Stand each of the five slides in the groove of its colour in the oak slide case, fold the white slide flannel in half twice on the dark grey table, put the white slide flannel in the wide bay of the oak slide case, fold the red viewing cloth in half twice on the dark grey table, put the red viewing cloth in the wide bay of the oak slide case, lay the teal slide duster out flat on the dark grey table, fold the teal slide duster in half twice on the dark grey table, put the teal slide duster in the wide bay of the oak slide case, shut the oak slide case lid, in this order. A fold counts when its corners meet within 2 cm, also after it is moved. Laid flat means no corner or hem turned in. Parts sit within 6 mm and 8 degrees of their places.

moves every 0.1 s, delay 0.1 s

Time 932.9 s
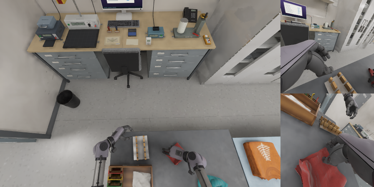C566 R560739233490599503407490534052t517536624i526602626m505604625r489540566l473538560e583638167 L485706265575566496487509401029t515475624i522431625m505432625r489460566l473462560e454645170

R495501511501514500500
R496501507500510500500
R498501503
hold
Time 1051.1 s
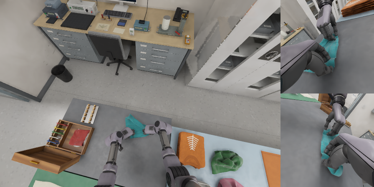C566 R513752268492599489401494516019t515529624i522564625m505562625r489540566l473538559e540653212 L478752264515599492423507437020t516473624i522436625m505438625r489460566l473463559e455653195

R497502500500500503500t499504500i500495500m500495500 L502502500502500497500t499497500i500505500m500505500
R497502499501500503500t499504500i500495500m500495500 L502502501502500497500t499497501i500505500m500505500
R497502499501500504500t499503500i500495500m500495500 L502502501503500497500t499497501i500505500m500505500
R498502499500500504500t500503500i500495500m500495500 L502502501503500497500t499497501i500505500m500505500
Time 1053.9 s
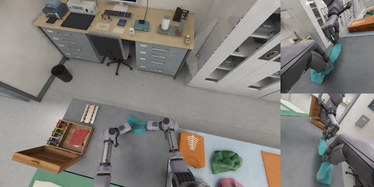C566 R512730275470595494406471519000t515539625i521551626m505549626r488543556l472540551e546654206 L479731272533594497425524439000t515463625i521449626m505451626r488457555l472460551e451653191

R502478514501501505500 L500478515500500497500
R501478513501501505500 L500479513500500496500
R501478512500501505500 L499479513500501496500
R501478512 L499477513
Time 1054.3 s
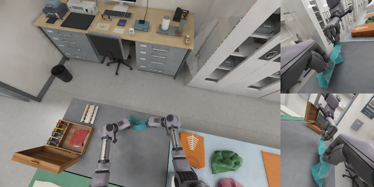C566 R513721280463593495409464519000t515539625i521551626m505549626r488543556l472540551e549654207 L479721278538593497426528439000t515463625i521449626m505451626r488457555l472460551e450653194

R501478513 L500478513500500499500
R499478512 L499478513
R499479512 L499478513
R500479512 L500479513
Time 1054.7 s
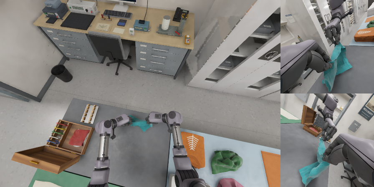C566 R513712285461592496409463520000t515539625i521551626m505549626r488543556l472540551e550654209 L479713283539592497426529439000t515463625i521449626m505451626r488457555l472460551e450654196

R500479513 L500480513
R500480512 L500480512
R499481511 L500480512
R500481511 L500482511
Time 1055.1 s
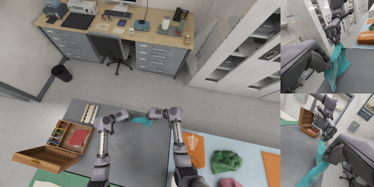C566 R513702291461592495409463520000t515539625i521551626m505549626r488543556l472540551e550654212 L478702289539592497426529439000t515463625i521449626m505451626r488457555l472460551e451654200

R500481512 L500482512
R499483511 L500483511
R499485510 L500483510
R499485510 L499485510
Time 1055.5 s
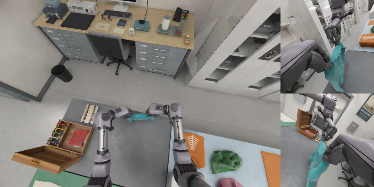C566 R512695296461592495409463520000t515539625i521551626m505549626r488543556l472540551e549654216 L479695294539592497426529439000t515463625i521449626m505451626r488457555l472460551e451654204

R499486509 L499487509
R499487508 L500487508
R500489507 L500489507
R500494504 L500493505
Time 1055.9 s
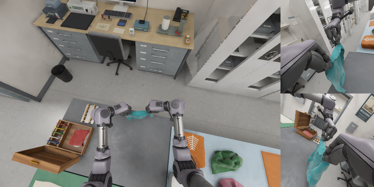C566 R512689299461592495409463520000t515539625i521551626m505549626r488543556l472540551e549653220 L478689298539592497426529439000t515463625i521449626m505451626r488457555l472460551e452654207

hold
hold
R500500500
hold
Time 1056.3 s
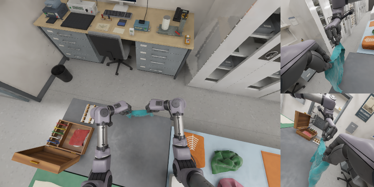C566 R512688300461592495409463520000t515539625i521551626m505549626r488543556l472540551e549653221 L478688299539592497426529439000t515463625i521449626m505451626r488457555l472460551e452654209

hold
hold
hold
hold
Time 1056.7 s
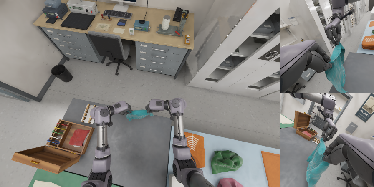C566 R512688300461592495409463520000t515539625i521551626m505549626r488543556l472540551e549653221 L478688299539592497426529439000t515463625i521449626m505451626r488457555l472460551e452654209

hold
hold
hold
hold
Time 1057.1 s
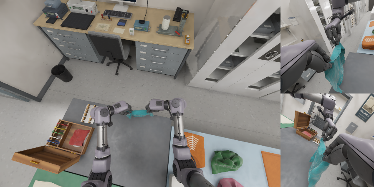C566 R512688300461592495409463520000t515539625i521551626m505549626r488543556l472540551e549653221 L478688299539592497426529439000t515463625i521449626m505451626r488457555l472460551e452654209

hold
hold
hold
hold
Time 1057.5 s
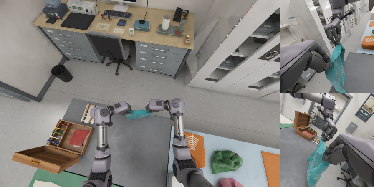C566 R512688300461592495409463520000t515539625i521551626m505549626r488543556l472540551e549653221 L478688299539592497426529439000t515463625i521449626m505451626r488457555l472460551e452654209

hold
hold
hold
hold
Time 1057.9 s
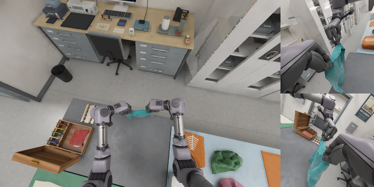C566 R512688300461592495409463520000t515539625i521551626m505549626r488543556l472540551e549653221 L478688299539592497426529439000t515463625i521449626m505451626r488457555l472460551e452654209

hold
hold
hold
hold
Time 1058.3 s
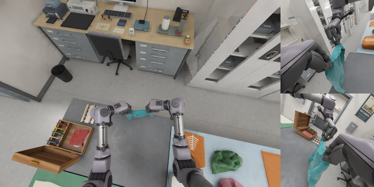C566 R512688300461592495409463520000t515539625i521551626m505549626r488543556l472540551e549653221 L478688299539592497426529439000t515463625i521449626m505451626r488457555l472460551e452654209

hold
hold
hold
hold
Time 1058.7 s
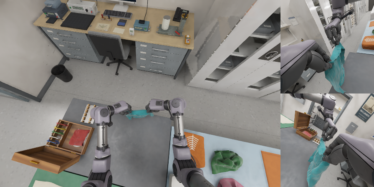C566 R512688300461592495409463520000t515539625i521551626m505549626r488543556l472540551e549653221 L478688299539592497426529439000t515463625i521449626m505451626r488457555l472460551e452654209

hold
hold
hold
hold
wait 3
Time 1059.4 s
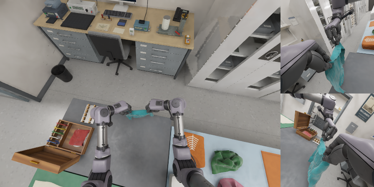C566 R512688300461592495409463520000t515539625i521551626m505549626r488543556l472540551e549653221 L478688299539592497426529439000t515463625i521449626m505451626r488457555l472460551e452654209

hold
B504504495
B513512481
B524523464
B533531451
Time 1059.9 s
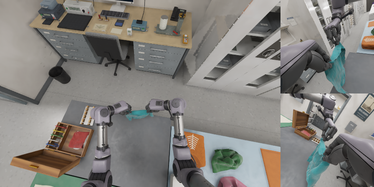C566 R514689301461592496409463520000t515539625i521551626m505549626r488543556l472540551e551654221 L480689300539592496426529440000t515463625i521449626m505451626r488457555l472460551e454655208

B539536444
B539535444
B533530452
B523521466
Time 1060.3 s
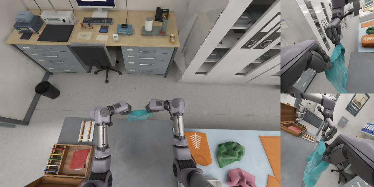C566 R513688300461592496410463522000t515539625i521551626m505549626r488543556l472540551e550654219 L479689300539592496425529441000t515463625i521449626m505451626r488457555l472460551e453654207

R501501498500500500500 Lt503475490 B511510484
R501500499
hold
hold
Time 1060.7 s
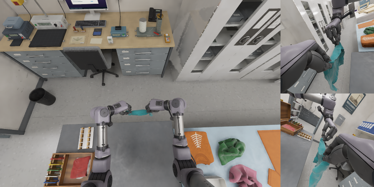C566 R515687300461592495409463519000t515539625i521551626m505549626r488543556l472540551e553653221 L482687298539592497427529439000t515463625i521449626m505451626r488457555l472460551e456653208

hold
R500500500 L500500500
hold
hold
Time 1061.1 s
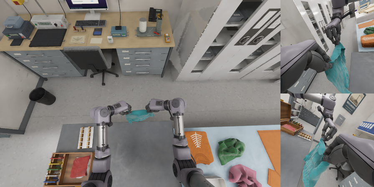C566 R511689302461592495409463519000t515539625i521551626m505549626r488543556l472540551e548655223 L477690301539592497426529439000t515463625i521449626m505451626r488457555l472460551e451655210

hold
hold
hold
hold
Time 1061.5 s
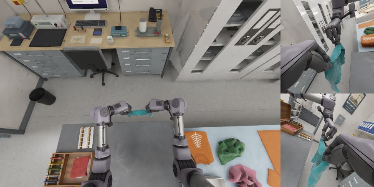C566 R511689302461592495409463519000t515539625i521551626m505549626r488543556l472540551e548655223 L477690301539592497426529439000t515463625i521449626m505451626r488457555l472460551e451655210

hold
hold
hold
hold
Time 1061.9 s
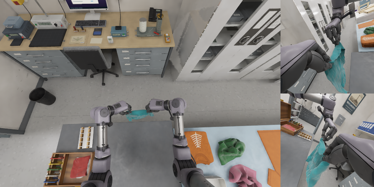C566 R511689302461592495409463519000t515539625i521551626m505549626r488543556l472540551e548655223 L477690301539592497426529439000t515463625i521449626m505451626r488457555l472460551e451655210

hold
R500505500 L500505501
R500510500 L500510502
R500513500 L500513503
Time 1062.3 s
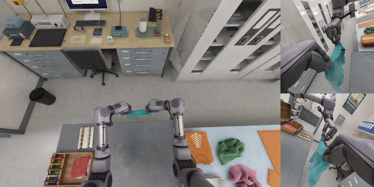C566 R510691302461592495409463519000t515539625i521551626m505549626r488543556l472540551e548655223 L477691301539592497426529439000t515463625i521449626m505451626r488457555l472460551e451655210

R500514501500500499500 L499514503
R500515501 L499515503500500501500
R499516500 L499516502
R500517500 L501516502
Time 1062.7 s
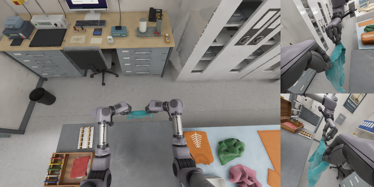C566 R510697302462592495409463519000t515539625i521551626m505549626r488543556l472540551e548655223 L477697302539592496426529439000t515463625i521449626m505451626r488457555l472460551e450655212

R500517500 L500517502500501501500
R500518500499501499500 L500517502
R500519500 L500519501
R500520499500500499500 L500520499
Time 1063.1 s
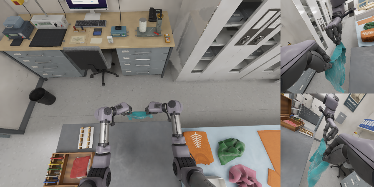C566 R510705302462592495409464520000t515539625i521551626m505549626r488543556l472540551e548654224 L477705303538592496425528440000t515463625i521449626m505451626r488457555l472460551e449655214

R501521499 L500521500
R500523499 L500522499501501501500
R500524499 L500523498
R500523498500500499500 L500523498
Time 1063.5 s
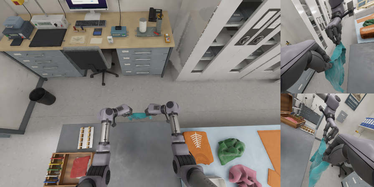C566 R510715302463593495409465520000t515539625i521551626m505549626r488543556l472540551e548654227 L477714303537593496425528441000t515463625i521449626m505451626r488457555l472460551e448655215

R500523497 L500524497500500501500
R500522496499501499500 L500523496
R501521495 L500522496
R500519494 L500519496500501501500
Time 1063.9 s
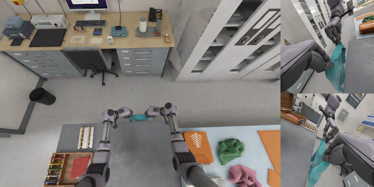C566 R510724301464593494408466521000t515539625i521551626m505549626r488543556l472540551e548653229 L477725301537593496424527441000t515463625i521449626m505451626r488457555l472460551e447655217

R500518493500500499500 L500517493
R500516489 L500516489
R500514484500500499500 L500515484
R501515478 L501515479500500501500
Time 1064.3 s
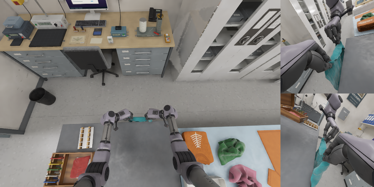C565 R511732297465593494408467521000t515539625i521551626m505549626r488543556l472540551e549653230 L477732298536593496424527441000t515463625i521449626m505451626r488457555l472460551e446655218

R501514476 L501514476500501501500
R501512474499500499500 L501512475
R500510474 L500511475
R501509474 L501509474500500501500
